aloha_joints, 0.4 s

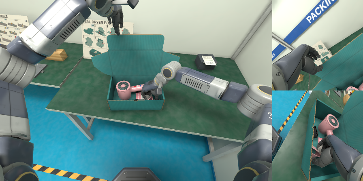R joints 33 76 -94 79 86 -60 -21, 517 -83 65, -9 -19 -98, 40 89 -21, 29, tips 15 16 124, 15 77 126, 6 44 74, -10 40 66, -22 39 60. L joints 22 97 -64 73 53 -76 41, 666 77 395, 29 -4 -96, -95 13 -30, 28, tips 15 -26 124, 21 -68 125, 4 -68 125, -13 -69 121, -27 -71 109. Torso joints 537. Base. Head 0 50. Camera 111 0 633, 64 0 -77, 0 -100 0
[0.383, 1.692, -1.116, 1.279, 0.920, -1.324, 0.710, 0.29, 0.015, -0.026, 0.124, 0.021, -0.068, 0.125, 0.004, -0.068, 0.125, -0.013, -0.069, 0.121, -0.027, -0.071, 0.109, 0.572, 1.322, -1.647, 1.378, 1.499, -1.042, -0.371, 0.30, 0.015, 0.016, 0.124, 0.015, 0.077, 0.126, 0.006, 0.044, 0.074, -0.010, 0.040, 0.066, -0.022, 0.039, 0.060, 0.537, 0.000, 0.000, 0.000, 0.000, 0.879]

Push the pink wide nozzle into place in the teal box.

[0.383, 1.692, -1.116, 1.280, 0.919, -1.324, 0.710, 0.28, 0.015, -0.026, 0.125, 0.021, -0.068, 0.126, 0.004, -0.068, 0.125, -0.013, -0.069, 0.122, -0.027, -0.071, 0.109, 0.566, 1.267, -1.669, 1.342, 1.467, -1.005, -0.406, 0.30, 0.015, 0.016, 0.124, 0.015, 0.077, 0.126, 0.006, 0.044, 0.075, -0.010, 0.041, 0.066, -0.021, 0.039, 0.060, 0.537, 0.000, 0.000, 0.000, -0.003, 0.879]
